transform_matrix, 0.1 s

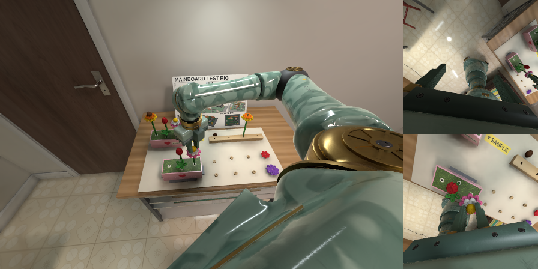R 388 -245 185, 0 0 -100, 7 -100 0, 21. L 455 190 445, 0 0 -100, 0 -100 0, 110. Base. Camera 116 -52 606, 52 -45 -73, -65 -76 0
right matrix: 0.998 0.068 -0.001 0.388 0.068 -0.998 -0.004 -0.245 -0.001 0.004 -1.000 0.185; gripper: 0.021
left matrix: 1.000 0.000 -0.001 0.455 0.000 -1.000 0.000 0.190 -0.001 0.000 -1.000 0.445; gripper: 0.110
base: 0.000 0.000 0.000

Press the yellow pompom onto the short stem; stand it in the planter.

right matrix: 0.998 0.068 0.005 0.388 0.068 -0.998 0.003 -0.245 0.005 -0.002 -1.000 0.179; gripper: 0.020
